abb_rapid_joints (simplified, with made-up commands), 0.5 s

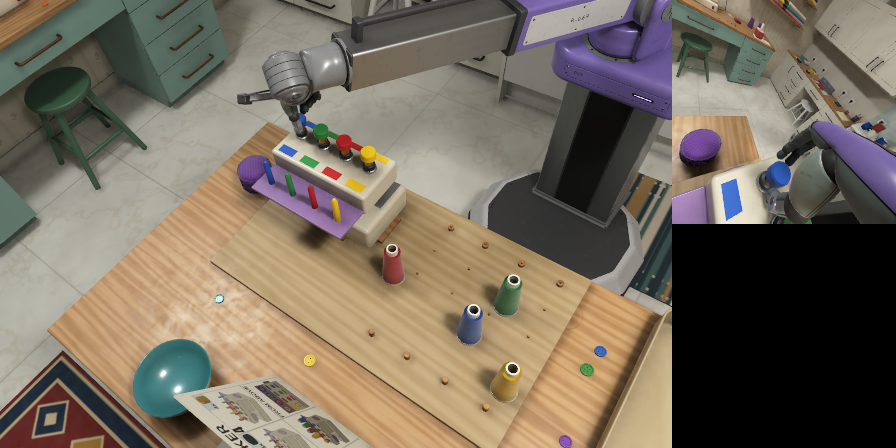R joints 24 100 316 -36 -111 104, 711 -406 255, 0 0 -100, -74 -67 0, 39, tips 13 21 122, 24 75 123, 6 75 123, -8 30 74, -17 32 65. Torso joints 693. Base. Camera 1230 266 1037, -37 -45 -81, -65 75 -11
MoveAbsJ [24.0,99.5,316.1,-35.8,-111.3,104.4], v10, fine, tool0;
g_MoveTo 39.3;
Set_thumb [13.4,20.7,121.9];
Set_index [23.8,75.1,122.9];
Set_middle [6.4,74.9,122.5];
Set_ring [-8.1,29.5,73.6];
Set_little [-17.4,31.5,65.1];
Set_torso [692.8];
Set_base [0.0,0.0,0.0];

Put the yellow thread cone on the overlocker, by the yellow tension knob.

MoveAbsJ [23.9,100.4,316.8,-36.1,-111.8,103.5], v10, fine, tool0;
g_MoveTo 49.0;
Set_thumb [14.8,15.2,121.8];
Set_index [23.7,78.6,123.0];
Set_middle [6.4,80.0,122.5];
Set_ring [-8.7,31.1,77.7];
Set_little [-17.7,32.7,70.6];
Set_base [0.0,0.2,0.0];
